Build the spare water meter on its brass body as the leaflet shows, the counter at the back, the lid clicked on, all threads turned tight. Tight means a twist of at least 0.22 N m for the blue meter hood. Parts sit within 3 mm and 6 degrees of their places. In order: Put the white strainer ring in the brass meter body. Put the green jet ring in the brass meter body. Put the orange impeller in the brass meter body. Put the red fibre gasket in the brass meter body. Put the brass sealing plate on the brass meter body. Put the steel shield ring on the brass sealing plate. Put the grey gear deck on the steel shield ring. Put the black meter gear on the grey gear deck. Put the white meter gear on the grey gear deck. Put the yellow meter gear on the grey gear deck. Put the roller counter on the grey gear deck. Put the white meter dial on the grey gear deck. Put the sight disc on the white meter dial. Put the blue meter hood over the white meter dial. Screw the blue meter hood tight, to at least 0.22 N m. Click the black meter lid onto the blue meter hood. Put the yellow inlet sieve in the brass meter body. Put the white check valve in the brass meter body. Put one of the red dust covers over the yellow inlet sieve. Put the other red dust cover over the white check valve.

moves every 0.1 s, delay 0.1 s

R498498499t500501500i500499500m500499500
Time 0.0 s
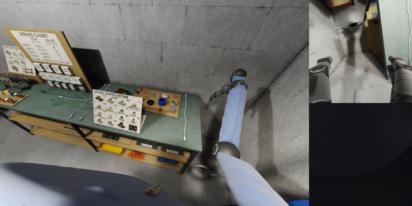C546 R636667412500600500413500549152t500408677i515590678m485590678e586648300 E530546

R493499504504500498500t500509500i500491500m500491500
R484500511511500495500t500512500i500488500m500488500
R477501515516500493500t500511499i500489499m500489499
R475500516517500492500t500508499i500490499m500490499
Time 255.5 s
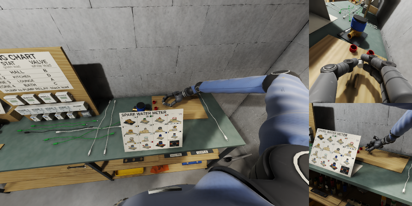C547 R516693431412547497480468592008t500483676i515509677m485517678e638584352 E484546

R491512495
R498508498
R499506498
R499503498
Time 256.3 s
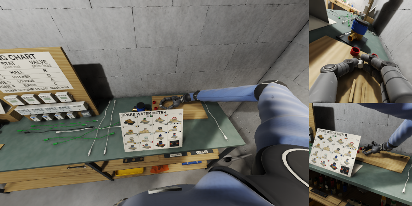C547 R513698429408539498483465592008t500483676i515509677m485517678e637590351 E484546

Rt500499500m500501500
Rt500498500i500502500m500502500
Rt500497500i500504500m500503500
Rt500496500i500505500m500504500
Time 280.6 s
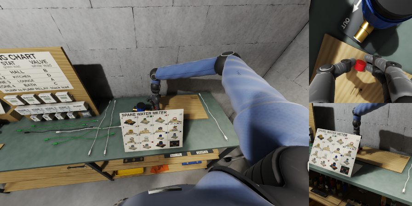C547 R497699420500600500456500590022t500476676i515519676m485523678e588569382 E484546

R499492499
R500487499e500492501
R500488498
R499493498
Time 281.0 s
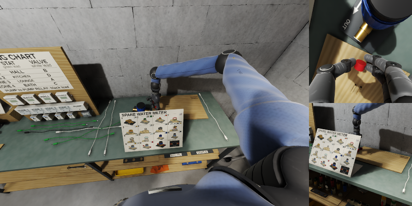C547 R497695420500600500456500590022t500476676i515518676m485523679e589566382 E484546

hold
hold
hold
hold
R500498499
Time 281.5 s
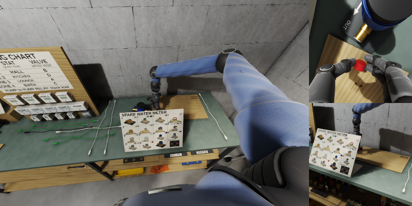C547 R497694420500600500456500590022t500476676i515518676m485523679e588566382 E484546

R501498499
hold
hold
hold
R485490509500501500500t500505499m500490496
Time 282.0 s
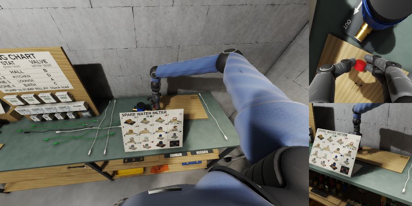C547 R498694420500600500456500590022t500476676i515518676m485523679e589565382 E484546

R471482519500502500500
R461476526500504500500
R458476529500505500500e454492510
R456477527500506499500e447485509
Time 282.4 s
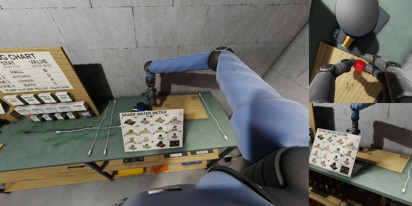C547 R485687429500600500460500591023t500475676i515518676m485522678e579564384 E484546

R454479523501507499500e443482508
R450482515501508500500e444488506
R447487506501508500500e447499502
R447496493501508500500e450507501
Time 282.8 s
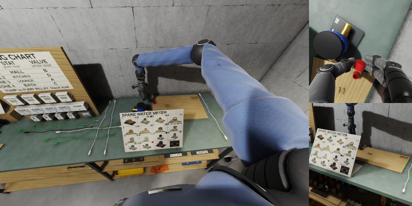C547 R466680438500600499470501595023t500475676i515518676m485522678e556557387 E484546

R449504481501508500500e456511499
R455512471501507500500
R462519465500505500500
R469524463500504500500
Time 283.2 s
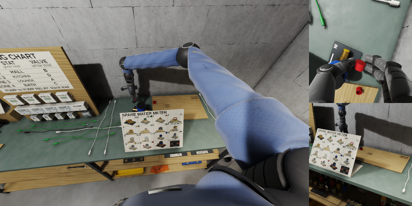C547 R444685428501600500481501598023t500475676i515518676m485522678e536563387 E484546

R477527466
R491526477e493519497
R502522489500501501500e500514499
R504512496500501501500
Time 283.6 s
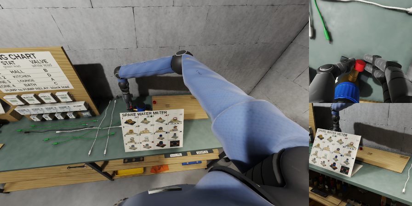C547 R439696418501600500483500599023t500475676i515518676m485522678e533570386 E484546

R502504497
hold
R499498499
hold
hold
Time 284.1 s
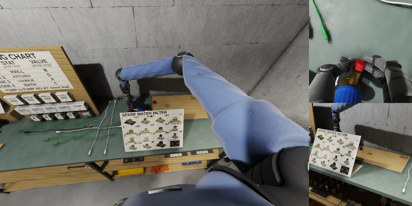C547 R439697418501600500484500599023t500475676i515518676m485522678e534571386 E484546

hold
R500498500
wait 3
R501500498
R503501498
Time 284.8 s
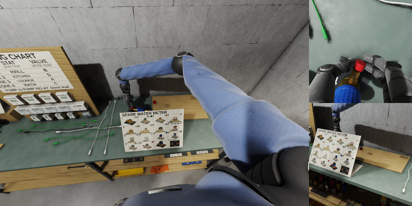C547 R439697418500600500484500599023t500475676i515518676m485522678e534571386 E484546

R504502498500501500500
R504501498
R505500498
R506499498
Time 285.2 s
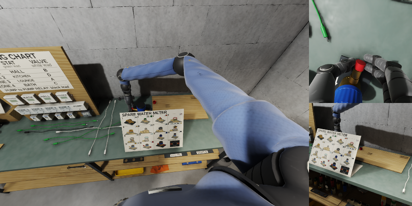C547 R441698418500600500485500599023t500475676i515518676m485522678e536571386 E484546

R508498497
R509498497
R509499498
R507499498
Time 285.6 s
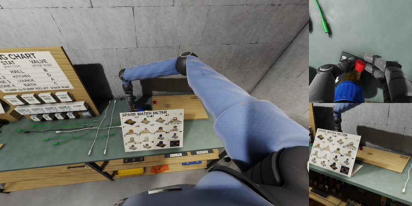C547 R445698417500600500485500599023t500475676i515518676m485522678e539571386 E484546

R504499498
hold
hold
Rt500505498m500493498
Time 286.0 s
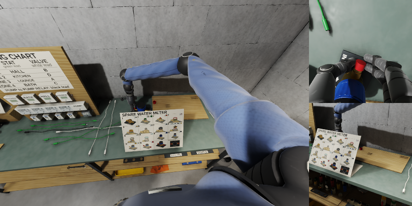C547 R446698417500600500485500599022t500476676i515518676m485523678e541571386 E484546

Rt500502500m500498500
Rt500499500i500501500m500501500
Rt500498500i500502500m500502500
Rt500497500i500504500m500503500
Rt500496500i500505500m500504500
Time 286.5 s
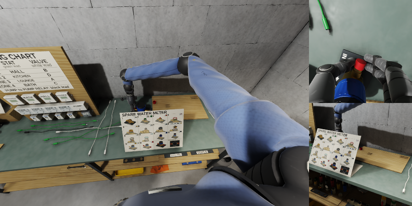C547 R446698417500600500485500599026t500474677i515520676m485525678e541571386 E484546

Rm500503500
Ri500504501
Ri500504501
hold
Ri500503501
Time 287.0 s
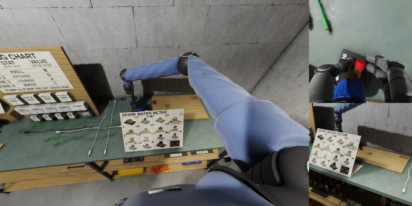C547 R446698417500600500485500599035t500470677i515527677m485528678e541571386 E484546

Rm500501500
hold
R499496499
R499483499
R500469501
R501461514500500499500e496477502
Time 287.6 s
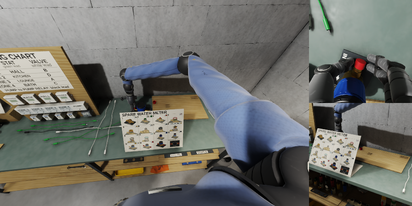C547 R446693417500600500484500599036t500470677i515528678m485529678e543568386 E484546

R503462528500500498500e489475501
R510466539500499497500e485471501
R520476540500499497500
R532487536500499497500e500481501
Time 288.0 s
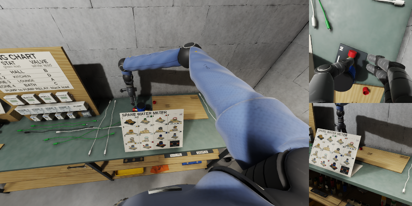C547 R449679430503600500484501599036t500470677i515528678m485529678e540556387 E484546

R544499527500499497500e512489501
R550507517500499497500
R552515509500499497500
R552518505500499497500
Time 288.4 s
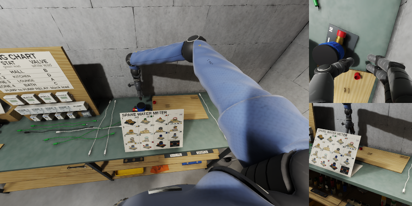C547 R468680441507600499482502598036t500470677i515528678m485529678e550554388 E484546

R551519503500499497500e528509499
R547518502e527507499
R539515501e524507499
R524509499500500499500
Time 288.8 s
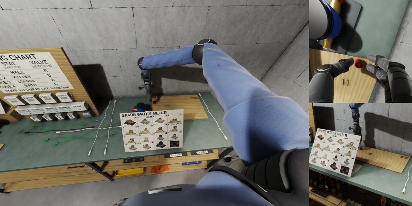C547 R489689443510600499481503598036t500470677i515528678m485529678e563557387 E484546

hold
hold
hold
hold
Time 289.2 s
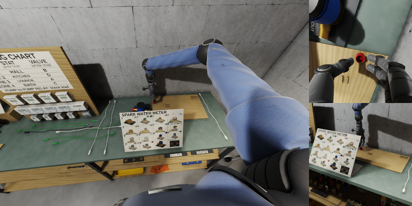C547 R493690443510599499481503598036t500470677i515528678m485529678e564556387 E484546

hold
R499505498
R499512497
R498517497
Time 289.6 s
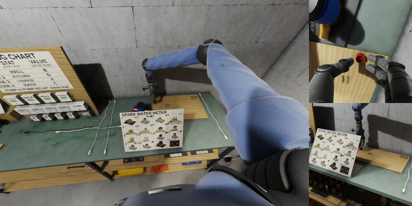C547 R493691443510599499481503598036t500470677i515528678m485529678e563558387 E484546

R499516499
R499512499
R500507498
R500502498
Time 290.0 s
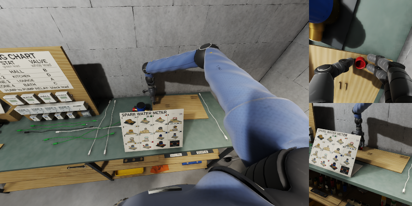C547 R493698443510599499481503598036t500470677i515528678m485529678e562562387 E484546

hold
hold
Rt500505500i500492500m500491500
Ri500491500m500490500
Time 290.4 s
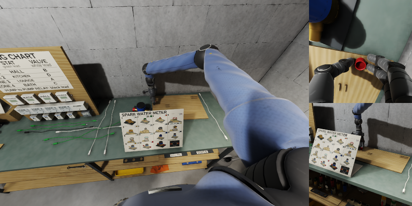C547 R493699443510599499481503598034t500471677i515527678m485527678e562562387 E484546

Rt500505500i500496500m500495500
Rt500501500i500496501
Rt500504499i500500499m500497499
hold
Rt500504499i500499500m500495499
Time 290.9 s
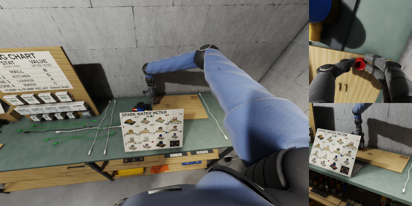C547 R493699443510599499481503598025t500474677i515520678m485523679e562562387 E484546

Ri500499500
R499497499
R499495499
R500490499
R500485499
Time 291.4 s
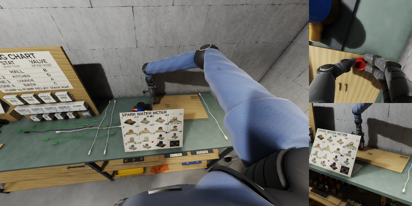C547 R493698443510599499481503598024t500475677i515520677m485523679e562561387 E484546

R500486498
R499492498
hold
hold
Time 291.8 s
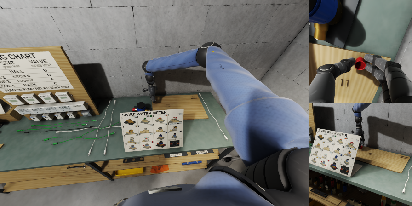C547 R493694443510599499481503598024t500475677i515520677m485523679e563560387 E484546

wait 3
R499498498
hold
R499498498
hold
hold
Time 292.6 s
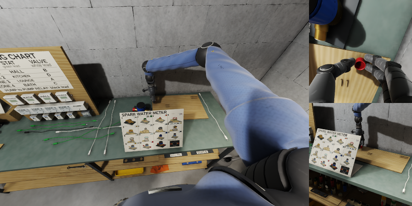C547 R493694442510599499481503598024t500475677i515520677m485523679e563560387 E484546

R505496493499498509500e527495497
R509494486497496519500e560497491
R513493485496496526500e577506485
R510495487496495528500
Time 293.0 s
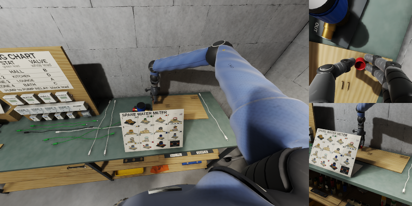C547 R495693438489599495476502597024t500475677i515520677m485523679e584559383 E484546

R509495489496494530500
R508496488496494533500
R509498489497495535500
R510500488498495536500e554540467
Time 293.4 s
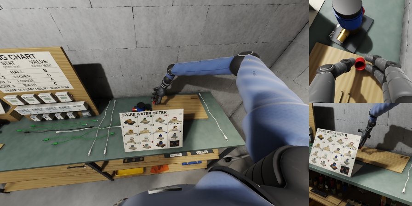C547 R497691434453587488469496595024t500475677i515520677m485523679e605566375 E484546

R510501488499495536500e543542467
R509503488500496534500e531546471
R509506488500497532500e521549473
R509508485500498530500e514551475
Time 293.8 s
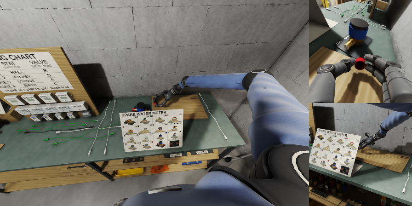C547 R499692429416551482468481593024t500475677i515520677m485523679e625587361 E484546

R509510485500499525500e508546478
R507512489501500516500
R503511494
R500508497
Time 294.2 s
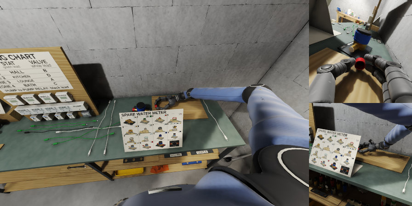C547 R502697425407530481473473592024t500475677i515520677m485523679e628599354 E484546

R499505499
R499502499500500501500
R499500499
hold
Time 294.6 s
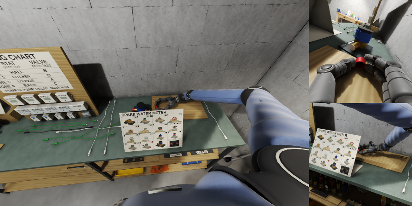C547 R502698425406529481473473592024t500475677i515520677m485523679e627601354 E484546

hold
Rt500502499m500496499
Rt500501500m500499500
Rt500499500i500501500m500501500
Rt500498500i500503500m500502500
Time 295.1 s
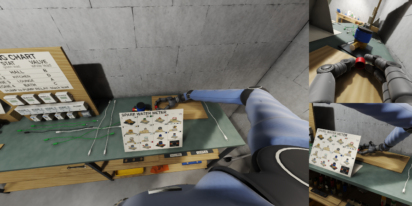C547 R502698425406529481473473592025t500474677i515520677m485523679e627601354 E484546

Rt500496500i500504500m500504500
Rt500495500i500506500m500505500
Ri500507501m500505500
Rm500503499
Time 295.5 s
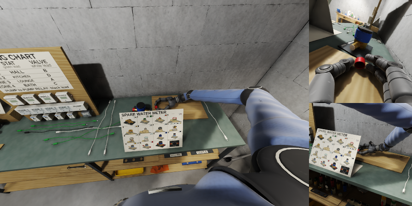C547 R502698425406529481473473592034t500470677i515524677m485528679e627601354 E484546

hold
Ri500502500
R499498499500500498500
R498496499502500490500
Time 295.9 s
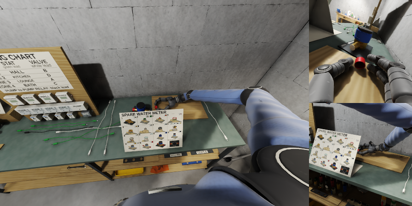C547 R502698425406530481473473593038t500469677i515529678m485530678e627601354 E484546

R496493499504500481500
R495492498505500473500e499465513
R495492497506500469500e493464517
R495492497506500468500e484461522
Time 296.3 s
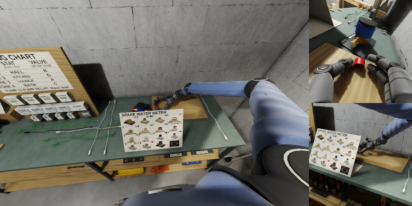C547 R500697425422561485465478591039t500469677i515529678m485530678e628587359 E484546

R494492498506499468500e473460527
R494493497506499467500e462463531
R493493497506500467500e453465533
R493493497506500467500
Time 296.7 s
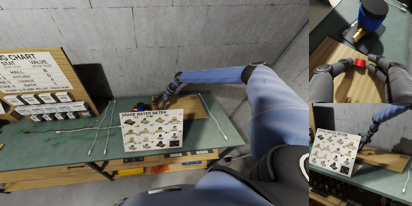C547 R499696424456590492457487589039t500469677i515529678m485530678e615571370 E484546

R493494498505500468500
R493495498505499471500
R493496498504500476500
R496497497503500485500e458491514
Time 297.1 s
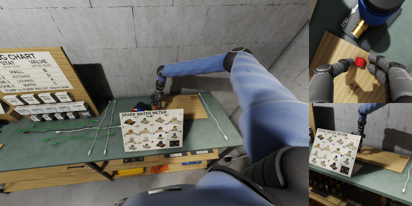C547 R499695424491600499454497589039t500469677i515529678m485530678e597563379 E484546

Re480494506
hold
hold
hold
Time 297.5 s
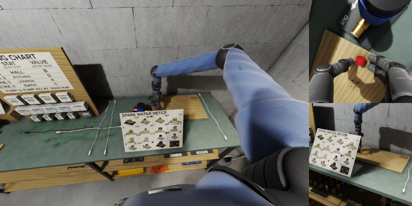C547 R499695424500600500454499589039t500469677i515529678m485530678e587560383 E484546

hold
R498499499
R498499499
hold
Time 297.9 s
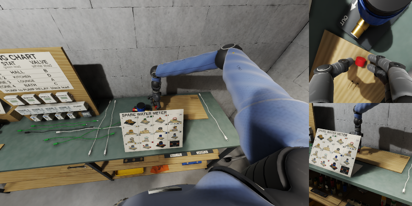C547 R498695424500600500454500589039t500469677i515529678m485530678e586560383 E484546

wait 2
R498501498
R496503498500499500500
R496505498
R498506499
